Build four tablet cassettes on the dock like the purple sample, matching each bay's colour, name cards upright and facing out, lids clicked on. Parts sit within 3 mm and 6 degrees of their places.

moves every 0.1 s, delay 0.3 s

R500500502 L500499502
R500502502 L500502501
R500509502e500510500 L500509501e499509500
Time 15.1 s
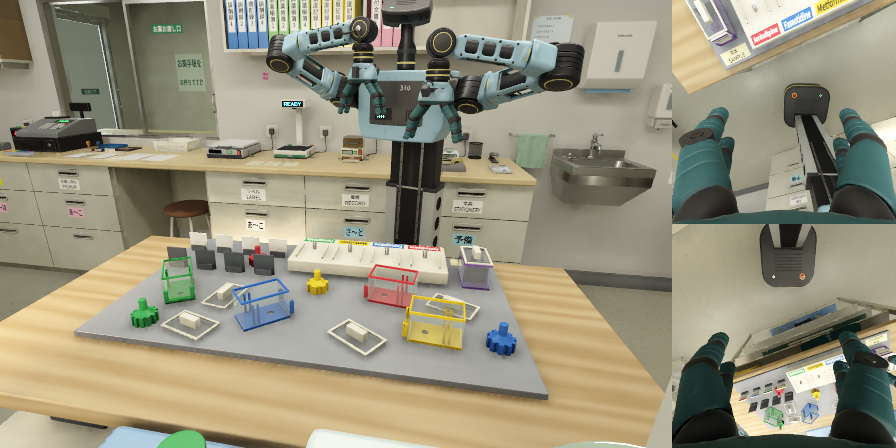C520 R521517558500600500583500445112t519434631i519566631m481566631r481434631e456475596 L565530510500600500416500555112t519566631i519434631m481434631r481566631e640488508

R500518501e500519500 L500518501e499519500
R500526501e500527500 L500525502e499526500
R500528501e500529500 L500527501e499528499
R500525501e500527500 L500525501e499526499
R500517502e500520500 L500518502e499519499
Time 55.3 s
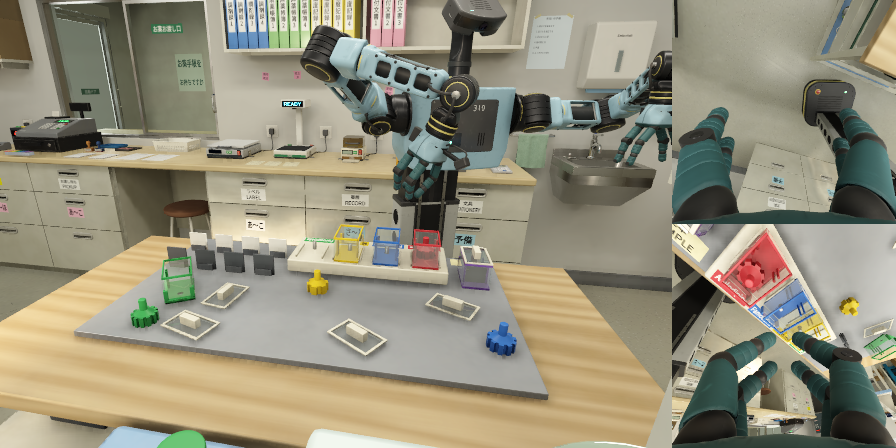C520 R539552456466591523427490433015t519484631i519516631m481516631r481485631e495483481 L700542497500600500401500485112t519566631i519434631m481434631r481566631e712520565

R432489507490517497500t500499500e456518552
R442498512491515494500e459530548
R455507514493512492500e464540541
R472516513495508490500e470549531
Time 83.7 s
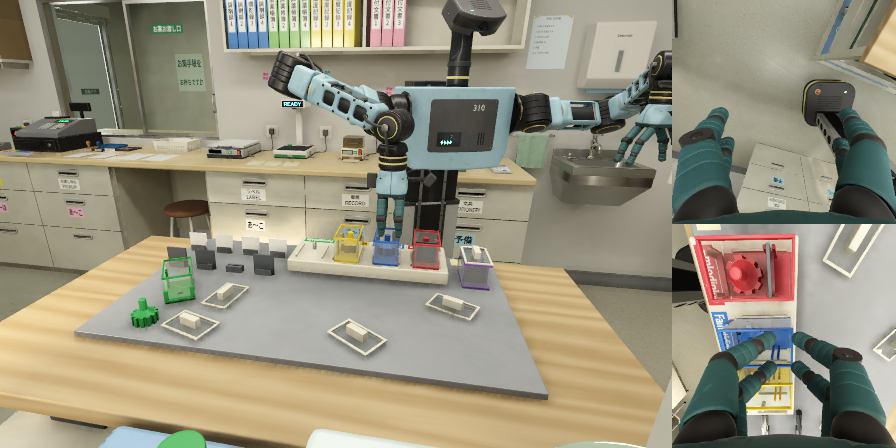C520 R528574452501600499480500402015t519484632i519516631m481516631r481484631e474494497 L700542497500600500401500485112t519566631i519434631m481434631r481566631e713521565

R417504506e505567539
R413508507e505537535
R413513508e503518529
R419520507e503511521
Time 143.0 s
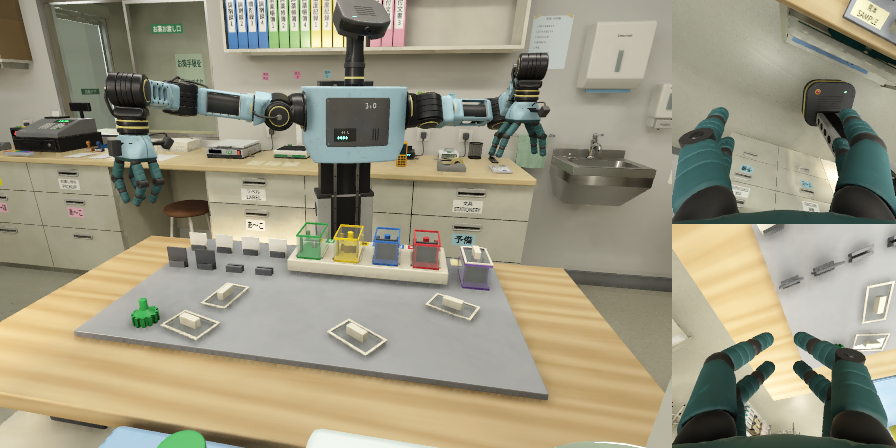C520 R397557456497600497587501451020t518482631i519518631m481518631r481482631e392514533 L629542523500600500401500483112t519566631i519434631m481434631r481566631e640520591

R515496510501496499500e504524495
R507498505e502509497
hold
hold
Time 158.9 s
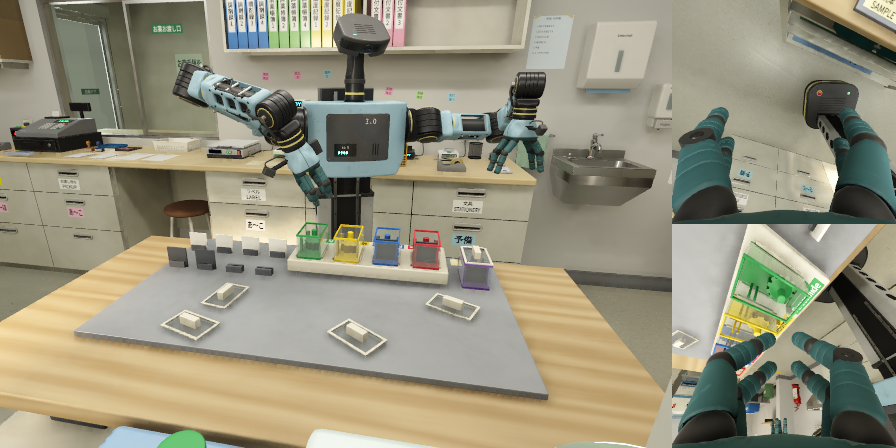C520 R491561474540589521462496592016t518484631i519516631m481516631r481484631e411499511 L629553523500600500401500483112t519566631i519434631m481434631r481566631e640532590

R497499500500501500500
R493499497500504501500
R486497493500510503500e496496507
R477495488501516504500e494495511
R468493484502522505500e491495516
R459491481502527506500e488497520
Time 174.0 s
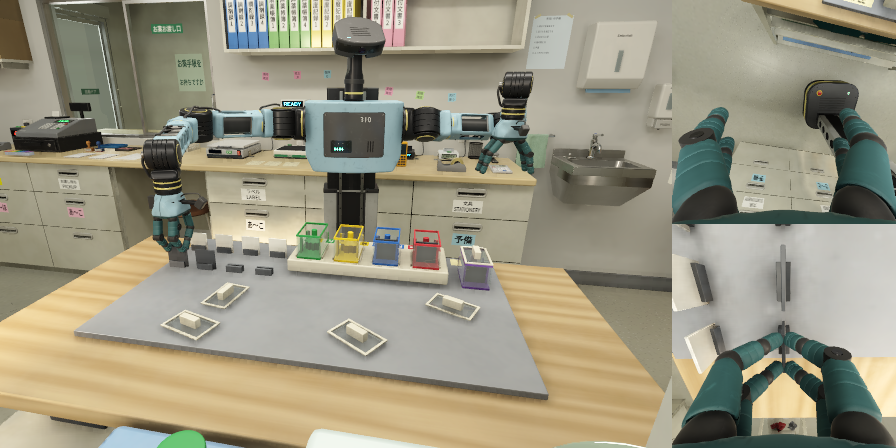C520 R405591465500600500481500402000t518492630i519507631m481507631r481492631e399526541 L620553520500600500400500500112t519566631i519434631m481434631r481566631e643532585

R524448500
R540447499
R560456498
R574469497
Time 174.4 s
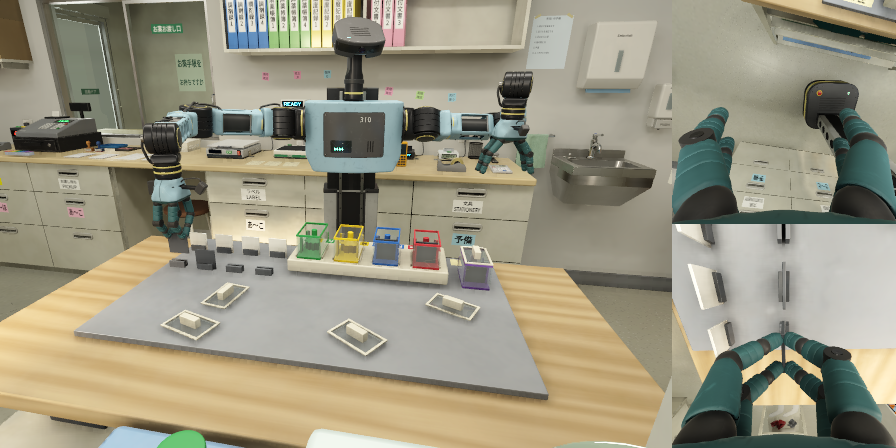C520 R407580465500600499481500402000t518492630i519507631m481507631r481492631e399524541 L620553520500600500400500500112t519566631i519434631m481434631r481566631e643532585

R584483497e524487474
R588493497e530489469
R589498497e535489468
R589500497
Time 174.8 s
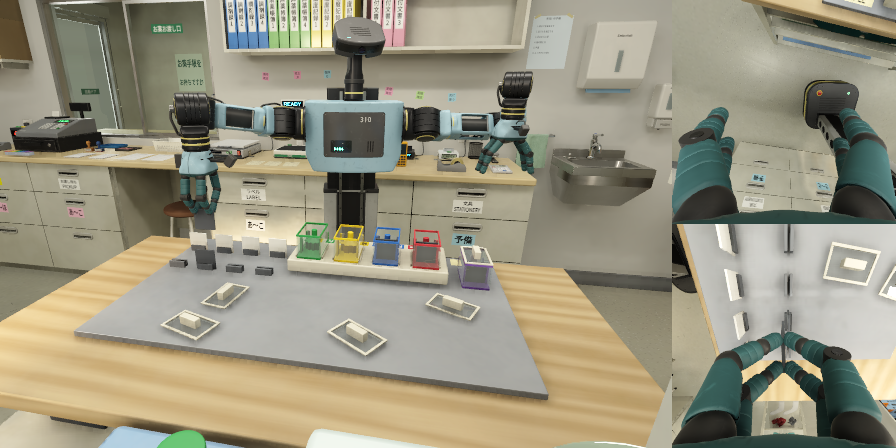C520 R428566464500600500481500402000t518492630i519507631m481507631r481492631e402518537 L620553520500600500400500500112t519566631i519434631m481434631r481566631e643532585

R589500497
R589501497
R590501497e559496469
R589501496
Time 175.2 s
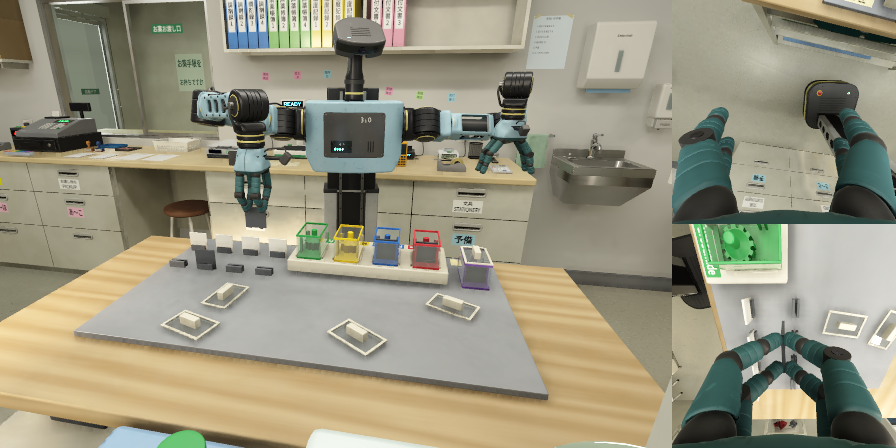C520 R459565462499600500481500402000t518492630i519506631m481507631r481492631e414514527 L620553520500600500400500500112t519566631i519434631m481434631r481566631e643532585

R582500497
R571500498
R553502499
R535504499
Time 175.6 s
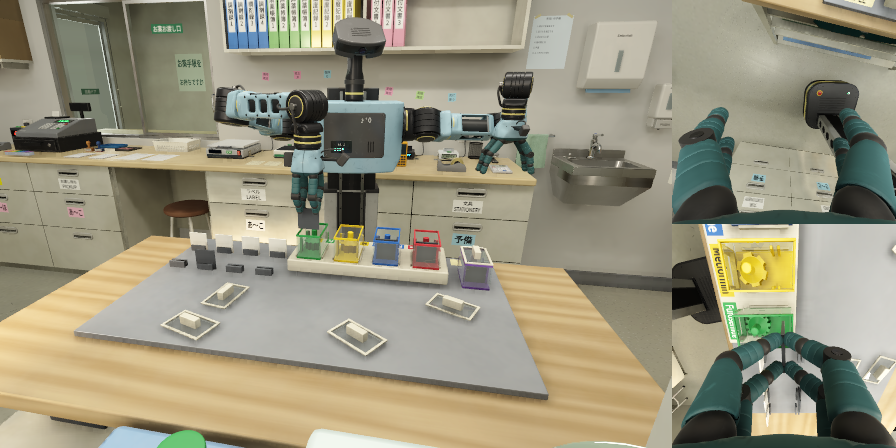C520 R489565460499600500481500402000t518492630i519507631m481507631r481492631e433513516 L620553520500600500400500500112t519566631i519434631m481434631r481566631e643532585

R518504499i500488494
hold
hold
hold
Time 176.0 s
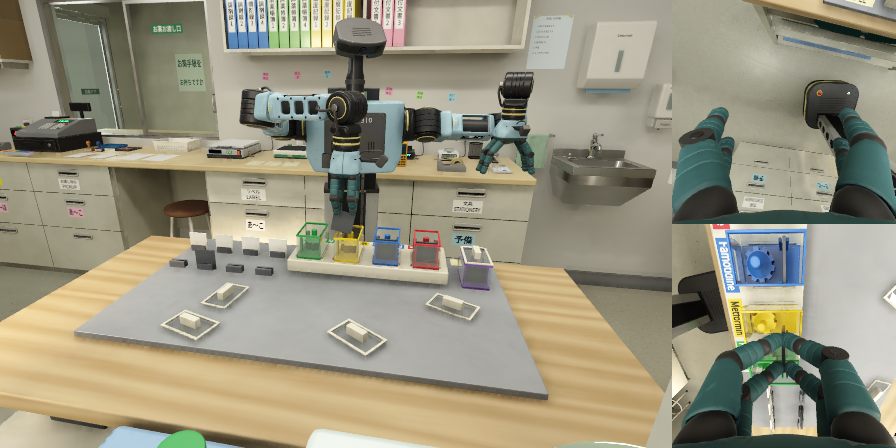C520 R507565460499600500481500402000t518493629i519504629m481507631r481492631e450514512 L620553520500600500400500500112t519566631i519434631m481434631r481566631e643532585

Rt500505498i500492495m500488494r500512494
Rt500499500i500500499m500496498r500505498
hold
Rr500505498
R498499501
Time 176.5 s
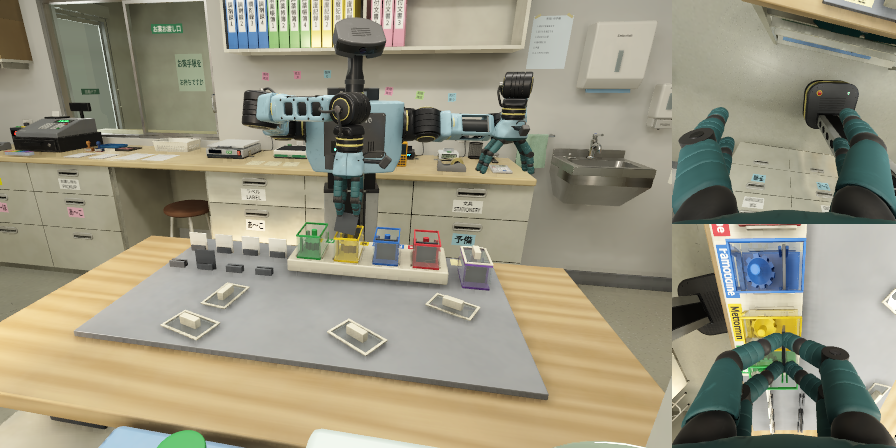C520 R509566459500600500481500402000t518493629i519504630m481507631r481492631e452514511 L620553520500600500400500500112t519566631i519434631m481434631r481566631e643532585

Rt500502500i500496499m500492497r500507497
Rt500506498i500491496m500486494r500513494
Rt500508497i500487494m500483492r500516492
Rt500502500i500497499m500493497r500508497
Rt500499500i500500499m500496498r500505498
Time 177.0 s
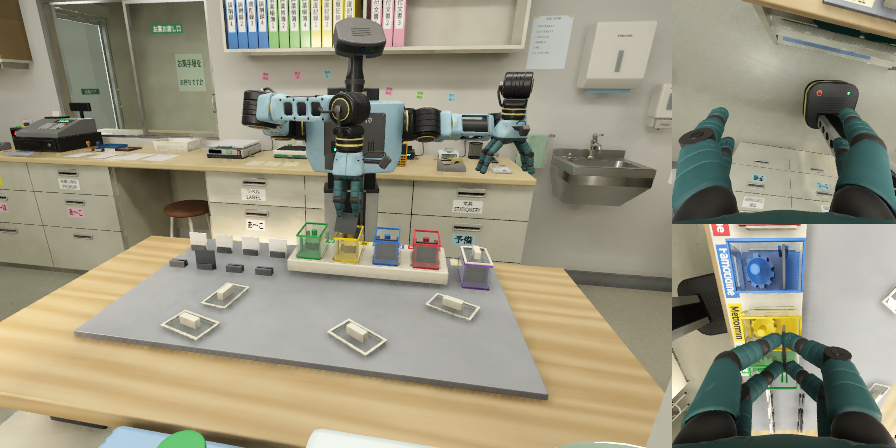C520 R508566459500600500481500402000t518491630i519505629m481508631r481492631e452514511 L620553520500600500400500500112t519566631i519434631m481434631r481566631e643532585

R498501501501500500500i500500499
R497502501503501500500i500500499m500495498
R496504501504501500500t500502499i500496499m500492497r500507497
R497506501t500506498i500490496m500486494r500513494
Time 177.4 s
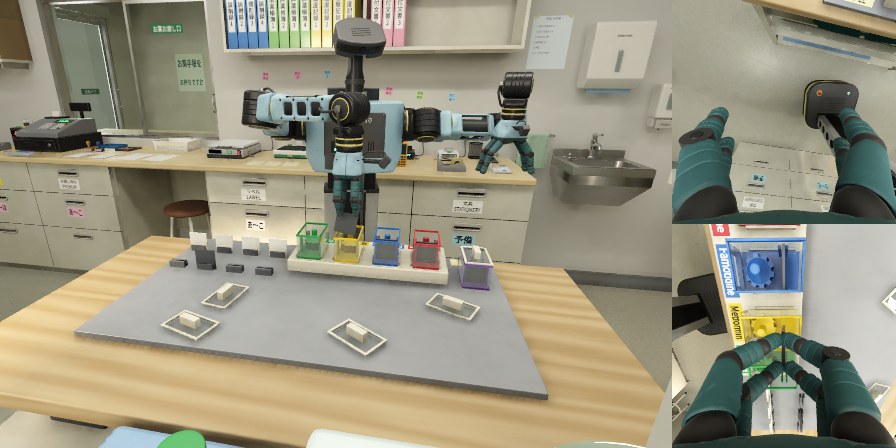C520 R508566459500600500481500402000t518492630i519505630m481508631r481492631e452514511 L620553520500600500400500500112t519566631i519434631m481434631r481566631e643532585

R498507501t500508497i500487494m500483492r500516492
R499506501t500505498i500492496m500488494r500513494
R499499501t500499500i500501500m500496498r500505498
hold
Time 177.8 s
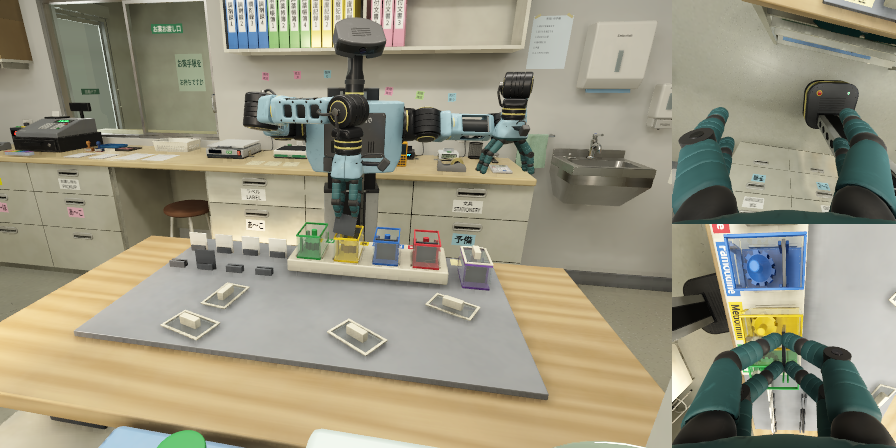C520 R508567459500600504480503402000t518492630i519504629m481508631r481492631e452516511 L620553520500600500400500500112t519566631i519434631m481434631r481566631e643532585

hold
Rr500505498
Rt500501500i500499500
hold
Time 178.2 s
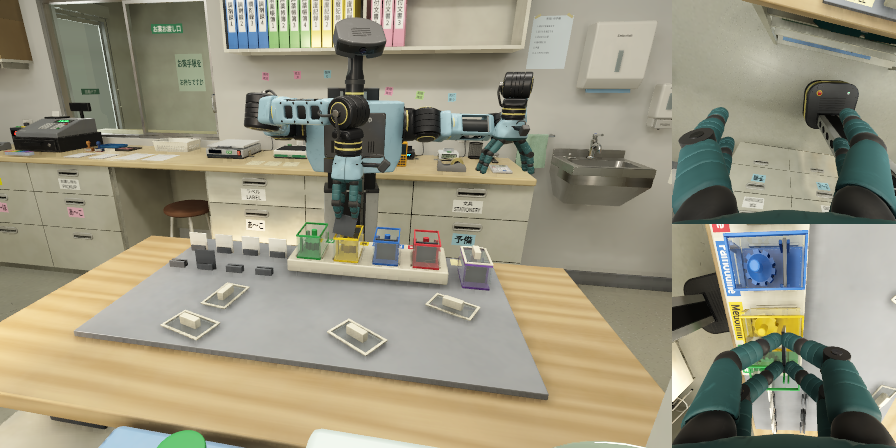C520 R508567459500600504480504402000t518491630i519505629m481508631r481492631e453516511 L620553520500600500400500500112t519566631i519434631m481434631r481566631e643532584

Rt500505498i500493497m500490495r500510495
R499499501t500509497i500487494m500484493r500516492
R499498501m500484493
R499496501t500502499i500496498m500492497r500508497
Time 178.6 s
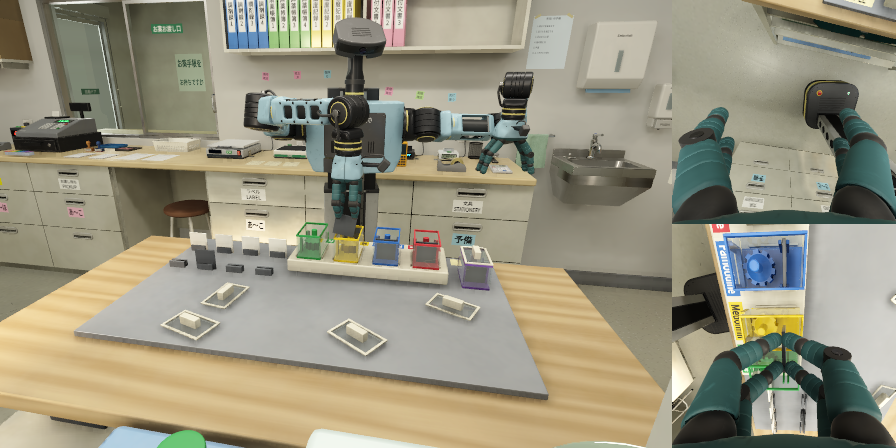C520 R508567459500600504480504402000t518491630i519505630m481508631r481492631e453516511 L620553520500600500400500500112t519566631i519434631m481434631r481566631e643532585

R499495502t500499500i500501500m500496498r500505498
Rm500496498
R499497501r500505498
R499498501t500502499i500497498m500493497r500507497
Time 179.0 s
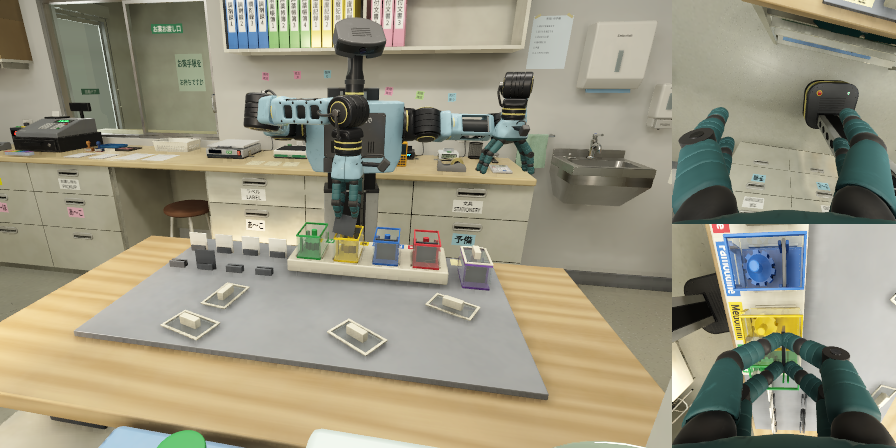C520 R508567459500600504480504402000t518492630i519504629m481507631r481492631e453516511 L620553520500600500400500500112t519566631i519434631m481434631r481566631e643532585

Rt500506497i500491495m500487494r500513494
Rt500508496i500487494m500484492r500516492
Rt500503499i500496498m500492496r500509496
Rt500499501i500500501m500496499r500505498
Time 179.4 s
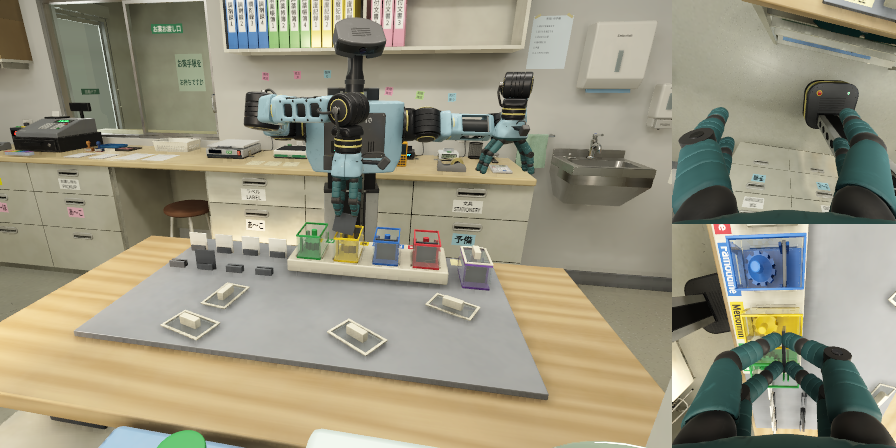C520 R508566459500600504480504402000t518491630i519505629m481508631r481492631e453515511 L620553520500600500400500500112t519566631i519434631m481434631r481566631e643532585

hold
R498500501498500499500m500495498
R496501502496500499500t500502499i500497499m500493497r500507497
R495503502495500499500t500506497i500491495m500487494r500512494
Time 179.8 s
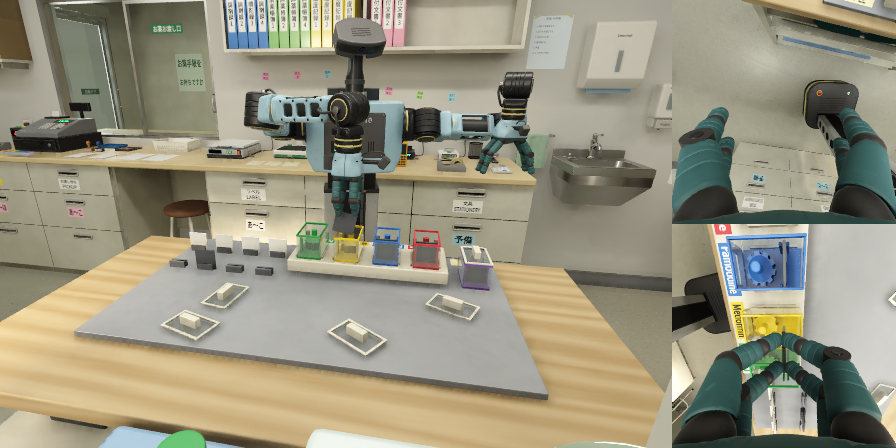C520 R508566459500600504480504402000t518491630i519505629m481508631r481492631e453515511 L620553520500600500400500500112t519566631i519434631m481434631r481566631e643532585

R495505502496500500500t500509496i500488493m500483492r500516492
R498506502t500506498i500491496m500486494r500513494
R499507502t500500501i500501500m500495498r500504498
R499499501t500499500
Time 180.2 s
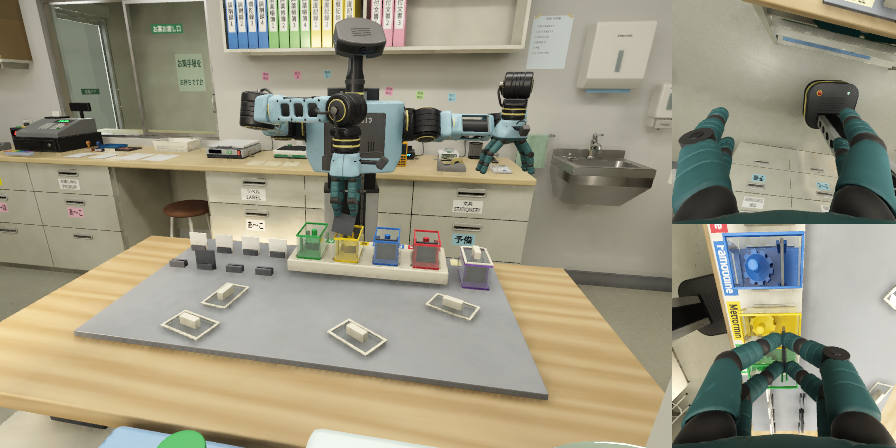C520 R507567459501600499480499402000t518492629i519504629m481508631r481492631e449515512 L620553520500600500400500500112t519566631i519434631m481434631r481566631e643532585

hold
hold
hold
Ri500499500
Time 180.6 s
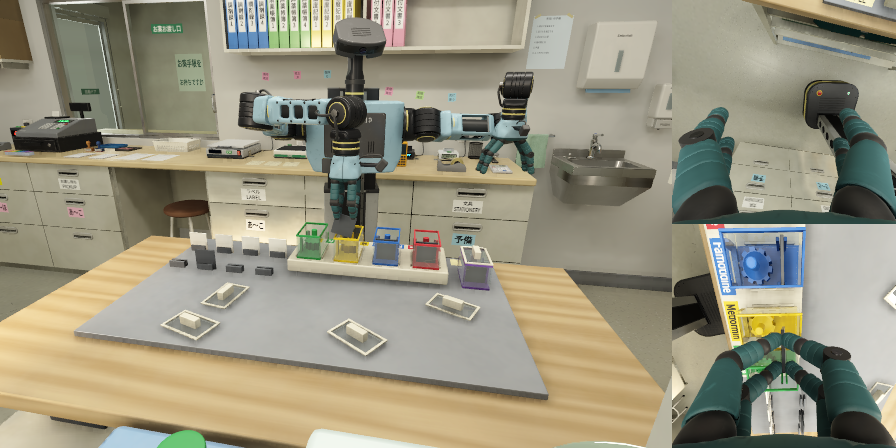C520 R507568459500600498480499402000t518491630i519505629m481508631r481491631e449516511 L620553520500600500400500500112t519566631i519434631m481434631r481566631e643532585

Rt500501500
Rt500503500i500496499m500492497r500509497
Rt500507497i500490495m500487493r500514493
R499499501t500509496i500487494m500484492r500517492
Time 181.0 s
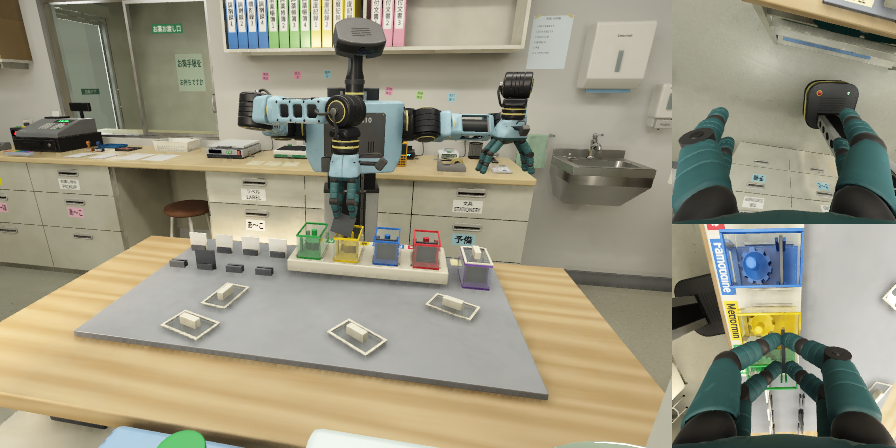C520 R507567459501600498480499402000t518491630i519505629m481508631r481491631e449515512 L620553520500600500400500500112t519566631i519434631m481434631r481566631e643532585

R499498501t500502499i500497499m500493497r500508497
R499497502t500499500i500500501m500496498r500505498
R499496502i500501500
Ri500500499m500495498r500505498
R499497501t500503499i500497498m500492497r500507497
Rt500507498i500490496m500487494r500513494
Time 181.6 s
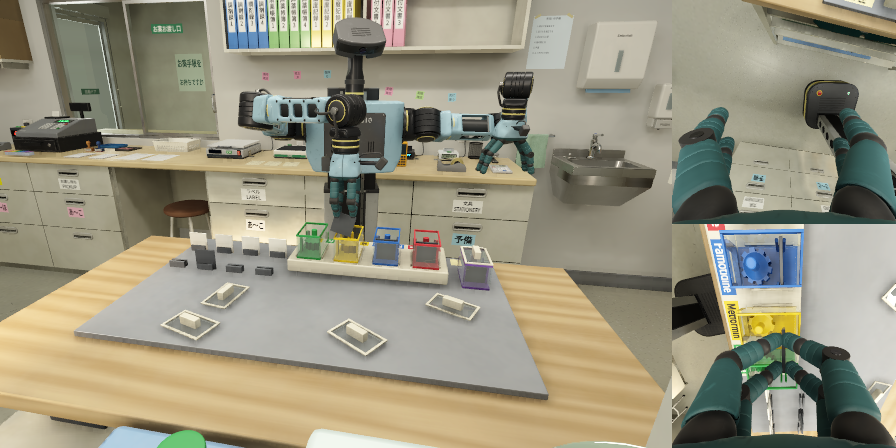C520 R507567459501600498480499402000t518491630i519504630m481508631r481492631e449515512 L620553520500600500400500500112t519566631i519434631m481434631r481566631e643532585

Rt500509497i500487494m500484492r500516492
Rt500502500i500497499m500493497r500508497
Rt500499500i500500499m500496498r500505498
Ri500501500
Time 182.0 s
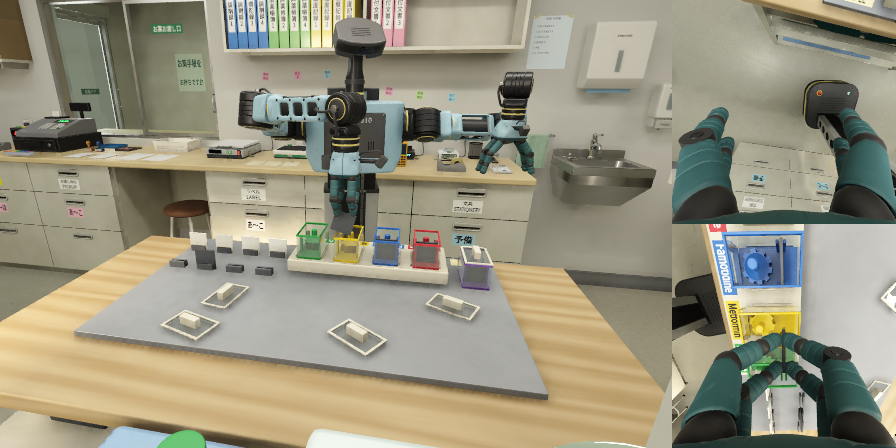C520 R507566459501600498480499402000t518492630i519504629m481508631r481492631e449515512 L620553520500600500400500500112t519566631i519434631m481434631r481566631e643532585

Rm500495498r500505498
Rt500503499i500496499m500492497r500508497
R498501501501500500500t500507497i500490495m500486493r500514493
R497503501502499500500t500509496i500487494m500483492r500516492
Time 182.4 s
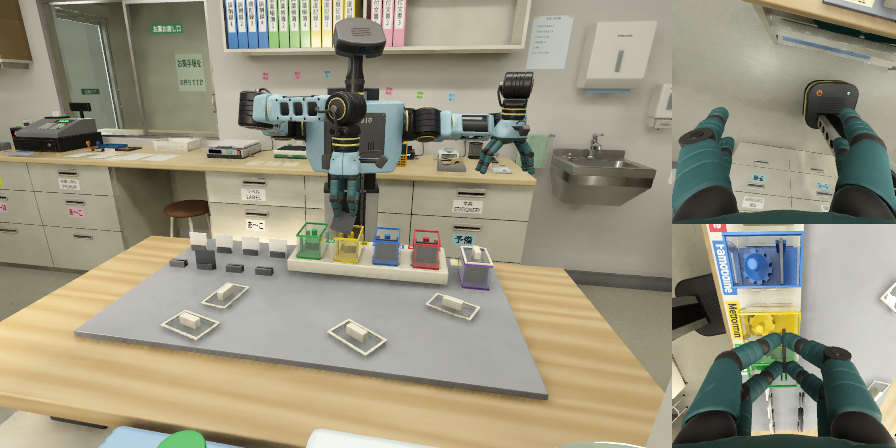C520 R507566459501600498480499402000t518491630i519505629m481508631r481492631e449515512 L620553520500600500400500500112t519566631i519434631m481434631r481566631e643532585

R497505501t500502499i500497498m500492497r500507497
R498506501t500499500i500501500m500495498r500504498
R498507502
R498507502m500495498
R499499501t500503499i500496498m500492497r500508497
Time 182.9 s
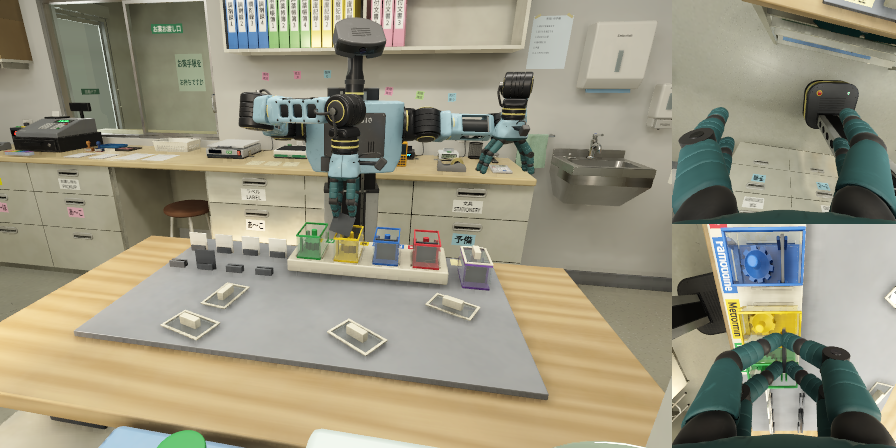C520 R506567459500600500481500402000t518492629i519504629m481508631r481492631e449515511 L620553520500600500400500500112t519566631i519434631m481434631r481566631e643532585

Rt500506498i500490496m500486494r500514494
Rt500508497i500488494m500484492r500517492
Rr500516492
Rt500506497
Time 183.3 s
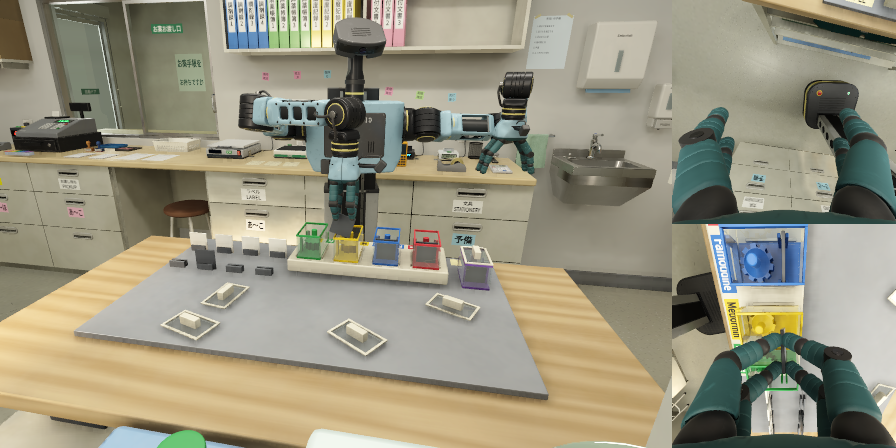C520 R506568460500600500481500402000t518492629i519504629m481508631r481492631e449516511 L620553520500600500400500500112t519566631i519434631m481434631r481566631e643532585

Ri500490494
Rt500502499i500496498m500490496r500510496
R498499501t500498500i500502500m500496498r500504498
R498498502
R499496502r500505498
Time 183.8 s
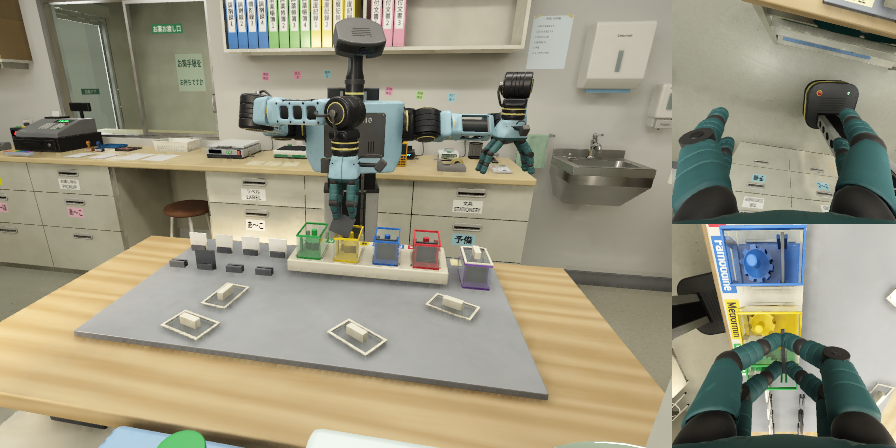C520 R506568459500600500481500402000t518492629i519503629m481507631r481492631e449516511 L620553520500600500400500500112t519566631i519434631m481434631r481566631e643532585

R499495502t500502500i500498499m500492497r500508497
R499495501t500506498i500491496m500486494r500514494
R499496501t500508497i500488494m500484492r500517492
R499496501i500489495m500484492r500516492
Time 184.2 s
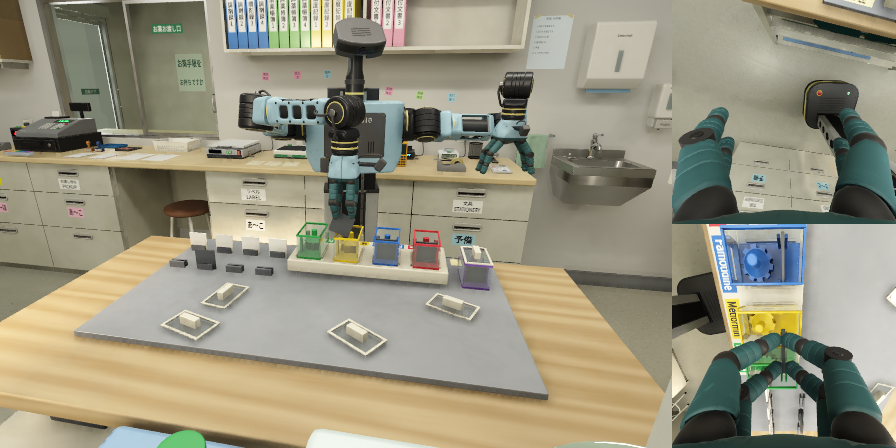C520 R506567460500600500481500402000t518490629i519505629m481508631r481492631e449516511 L620553520500600500400500500112t519566631i519434631m481434631r481566631e643532585

Rt501500500i500499500m500494497r500506497
Rt500498501i500502501m500496498r500504498
hold
Rm500495498r500505498
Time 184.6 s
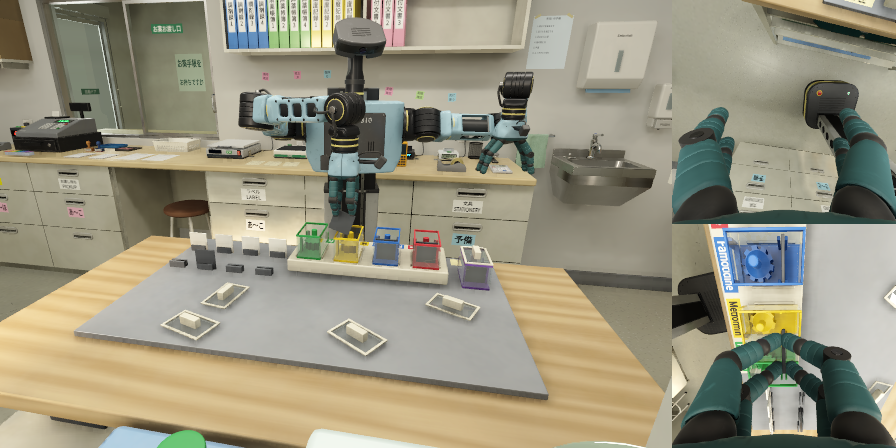C520 R506566459500600500481500402000t518492629i519503628m481507631r481492631e449515511 L620553520500600500400500500112t519566631i519434631m481434631r481566631e643532585

Rt500502499i500497499m500492497r500508497
Rt500507497i500491496m500486494r500514494
R499497501500500498500t500509496i500488494m500484492r500516492
R499495501499500495500m500484492r500516492
R499495501498500490500t500501500i500499500m500494498r500506498
R499497502497500486500t500499500i500502500m500496498r500504498
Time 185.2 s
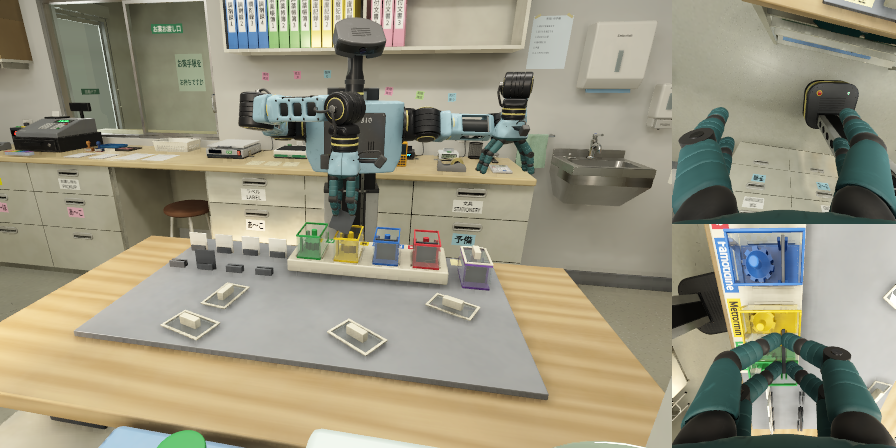C520 R506566459500600500481500402000t518492629i519504629m481508631r481492631e449515511 L620553520500600500400500500112t519566631i519434631m481434631r481566631e643532585

R499500502497500483500t500498500
R499502502496500482500t500499500m500495498r500505498
R499504501496500483500t500502500i500497499m500492497r500508497
R499504501497500485500t500507498i500490496m500486494r500514494
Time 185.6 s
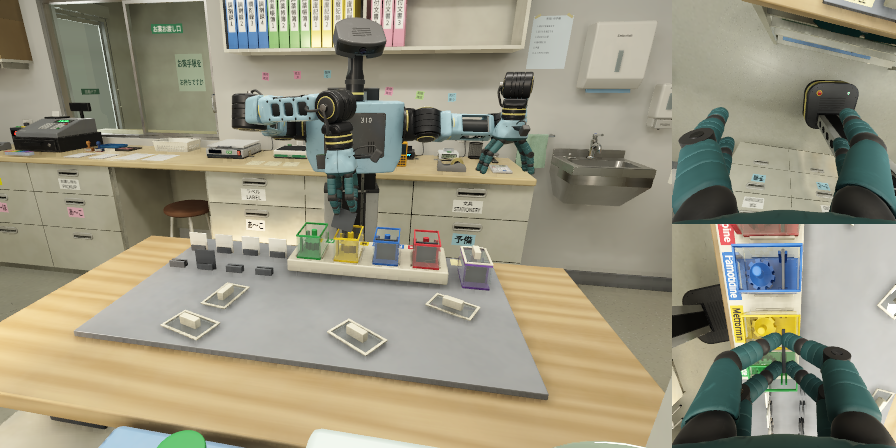C520 R507564459512599498481500402000t518491630i519505629m481508631r481492631e444516512 L620553520500600500400500500112t519566631i519434631m481434631r481566631e643532585

R499503501498500490500t500509497i500488495m500484492r500517492
Rt500504498i500494497m500489495r500511495
Rt500499500i500501500m500496498r500504498
hold
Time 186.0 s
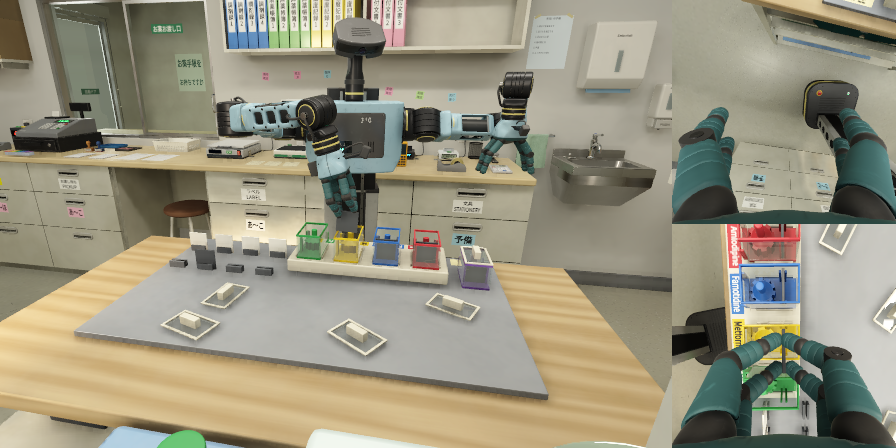C520 R507566459531595494481500402000t518492630i519504629m481507631r481492631e434521514 L620553520500600500400500500112t519566631i519434631m481434631r481566631e643532585

Rr500505498
Ri500499500m500494498
R498499502500500499500t500505498i500493497m500488495r500512495
R498500502500500497500t500508496i500488494m500484492r500517492
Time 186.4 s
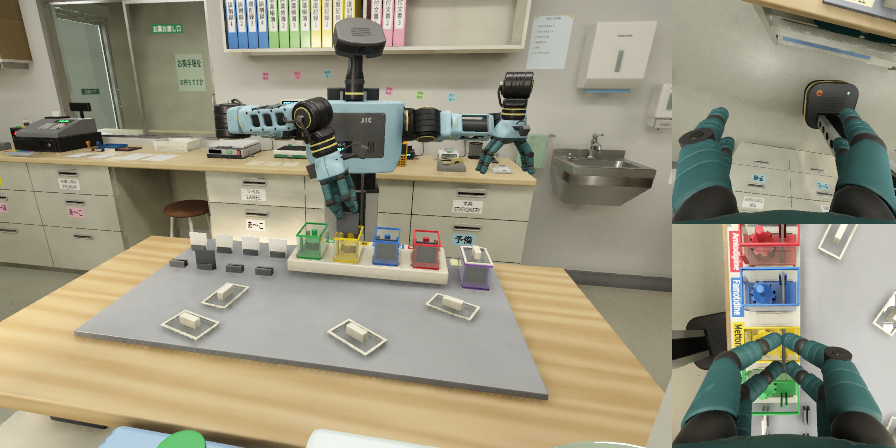C520 R507566459534594493481500402000t518491630i519505629m481508631r481492631e432522515 L620553520500600500400500500112t519566631i519434631m481434631r481566631e643532585

R498501501499500496500m500484492
R498502501t500501500i500499500m500494497r500506497
R498503501500500498500t500499501i500501501m500496498r500504498
R498504501t500499501i500501501
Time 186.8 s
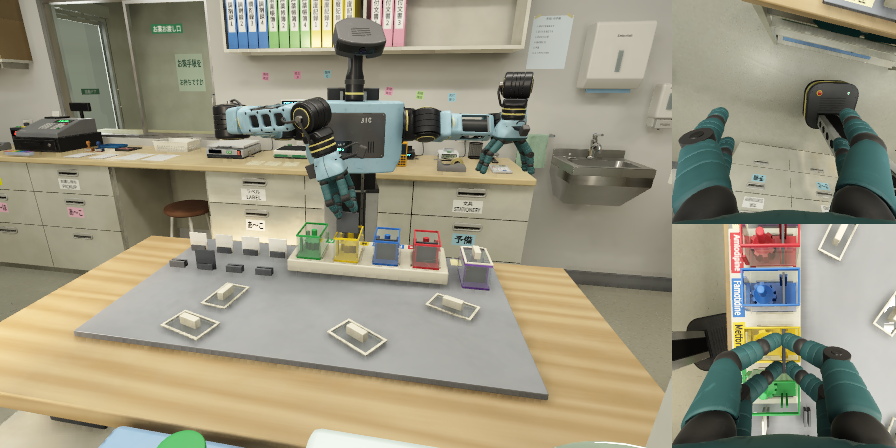C520 R507566459536593493481500402000t518492629i519504628m481508631r481493631e431523515 L620553520500600500400500500112t519566631i519434631m481434631r481566631e643532585

R499505501m500495498
R499506501t500502499i500497498m500492497r500508497
R499507502t500506497i500491495m500486494r500514494e500500500
R499498501t500508496i500488494m500484492r500516492e502500499
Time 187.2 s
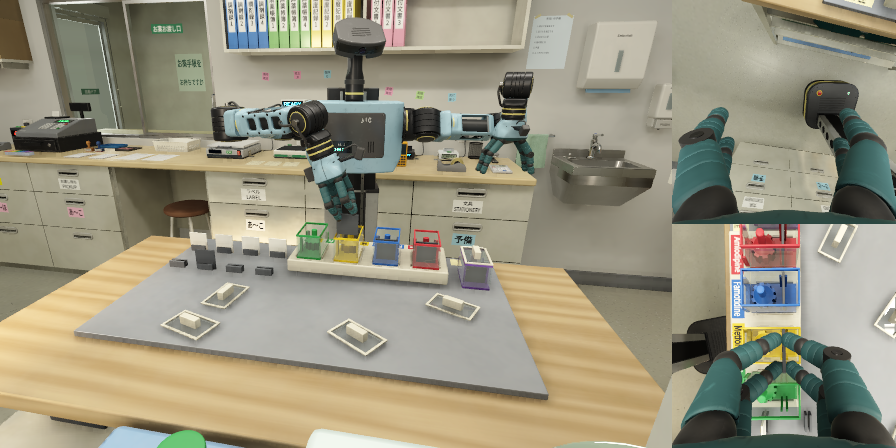C520 R507567459537592493481500402000t518490630i519505630m481508631r481492631e430523515 L620553520500600500400500500112t519566631i519434631m481434631r481566631e643532585

Rm500484492
Ri500490495
Rt500506497i500491495
hold
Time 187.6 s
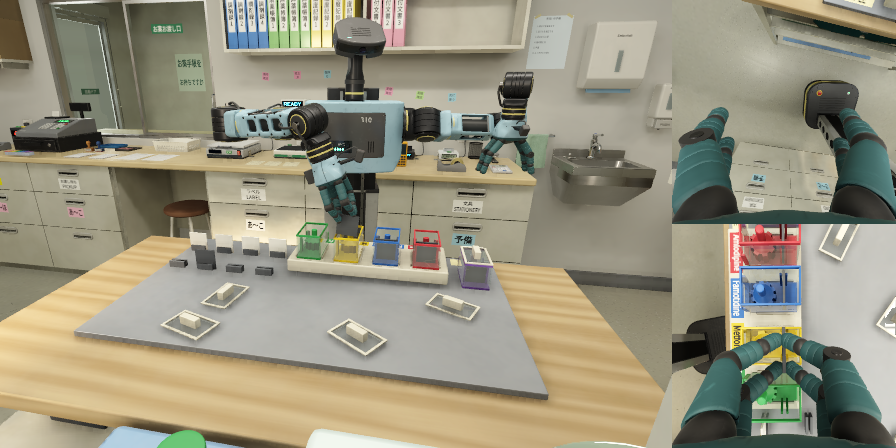C520 R507568459537592493481500402000t518492629i519503628m481508631r481493631e430524515 L620553520500600500400500500112t519566631i519434631m481434631r481566631e643532585

Rt500505497
R499499501499500499500t500499501i500501500m500494498r500506498
R499499501499500498500t500498501i500503501m500496499r500504499
R499499501499500497500t500498501i500503501
R500500501m500495498r500505498
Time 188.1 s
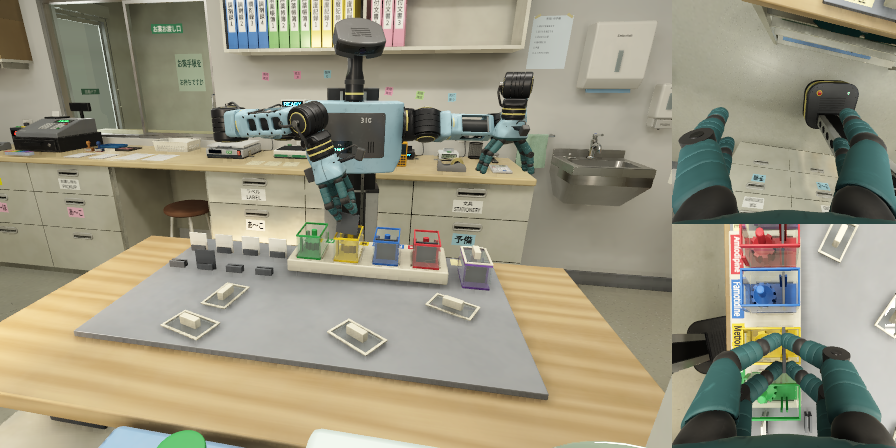C520 R507567459537592493481500402000t518491629i519503628m481508631r481493631e430524515 L620553520500600500400500500112t519566631i519434631m481434631r481566631e643532585

R500500501500500497500t500504498i500495497m500489495r500510495
Rt500508496i500489494m500483492r500516492
R499500501t500508497i500488495r500516492
Rt500504498i500494497m500488494r500512494
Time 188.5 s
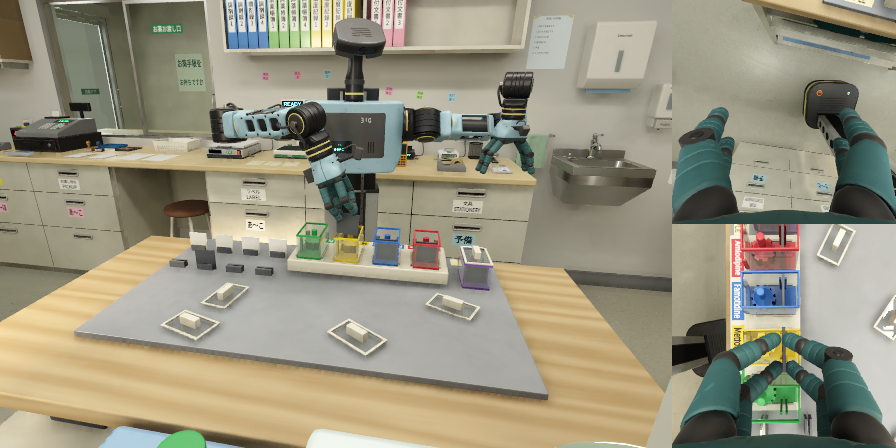C520 R507567459540591492481500402000t518489630i519506629m481508631r481492631e429524516 L620553520500600500400500500112t519566631i519434631m481434631r481566631e643532585

Rt500499501i500502501m500496498r500504498
hold
R499501502t500499501
R498503502499500499500t500501500i500498499m500492497r500508497
R498505502499500497500t500506498i500491496m500487494r500513494
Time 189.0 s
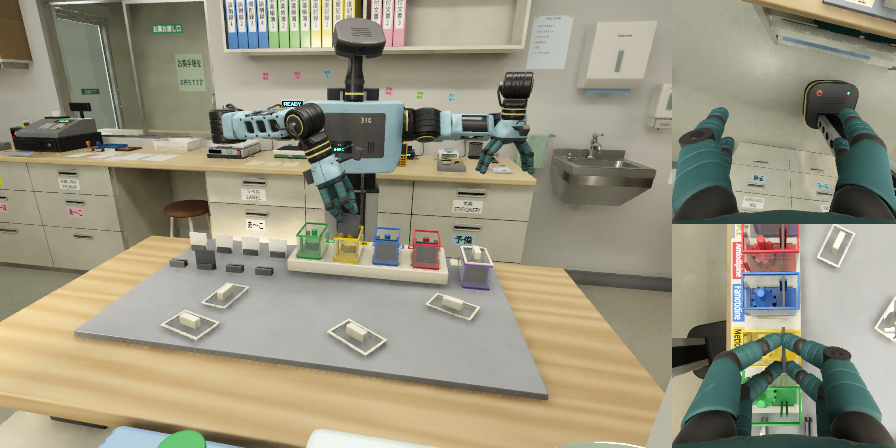C520 R507567459541591492481500402000t518491629i519504628m481508631r481492631e428525516 L620553520500600500400500500112t519566631i519434631m481434631r481566631e643532585

R497506501499500496500t500508496i500488494m500484492r500517492
R497506501499500495500t500506497i500491496m500486493r500514493
R496506501499500496500t500499500i500501501m500495498r500504498
R496506502499500496500
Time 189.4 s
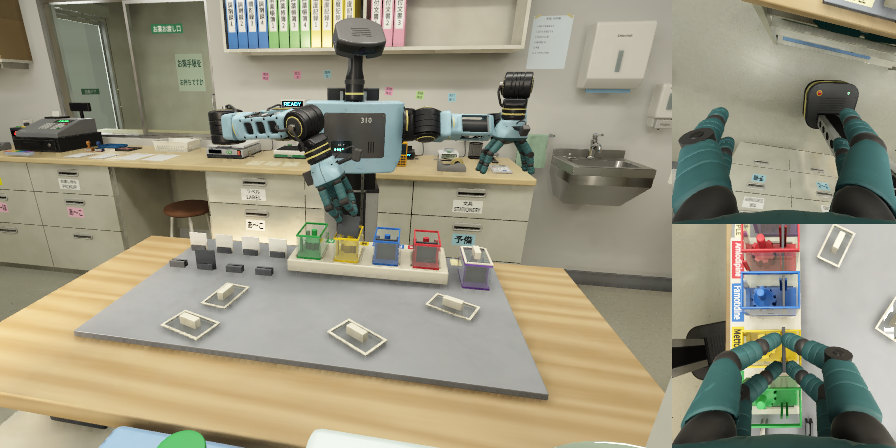C520 R507568459542590492481500402000t518491630i519504628m481508631r481492631e428526516 L620553520500600500400500500112t519566631i519434631m481434631r481566631e643532585

R497506502499499497500
R498507502r500506498
R499507501500500499500t500505498i500494497m500489495r500512495
R499507501t500508497i500489494m500484492r500517492
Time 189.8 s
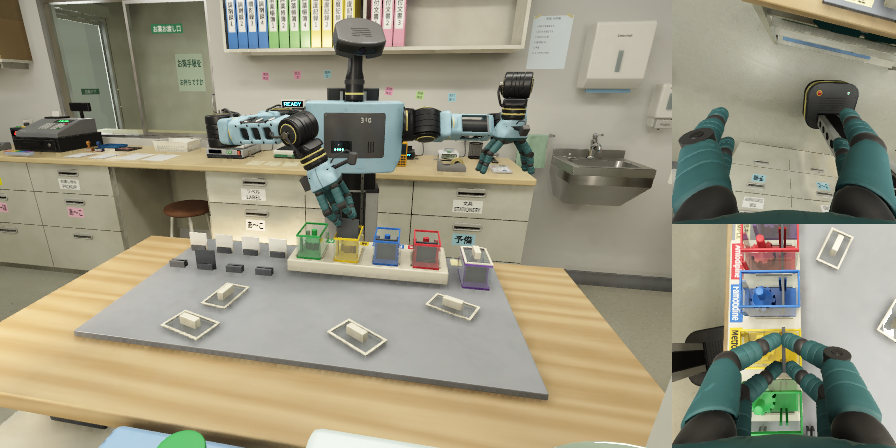C520 R506571459547588491481500402000t518490630i519505629m481508631r481491631e425528517 L620553520500600500400500500112t519566631i519434631m481434631r481566631e643532585

R499506501i500490495m500485493r500516493
R499506501t500502500i500497499m500492497r500508497
R499505501t500499500i500501500m500494497r500505498
Rt500496501i500506501m500500499r500499499
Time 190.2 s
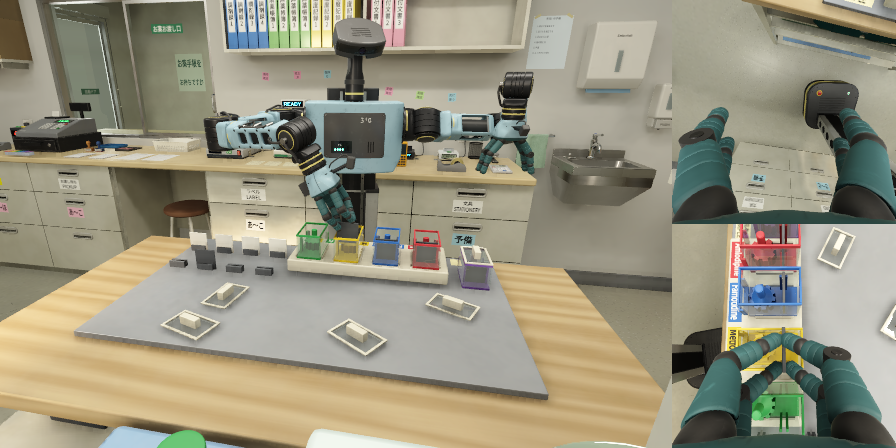C520 R506573460548587491481500402000t518492629i519504629m481508631r481492631e424530518 L620553520500600500400500500112t519566631i519434631m481434631r481566631e643532585

Rt500493501i500511502m500505500r500495500
Ri500511502m500506500r500494500
Rt500496501i500507501m500506500r500494500
Ri500503501r500497500
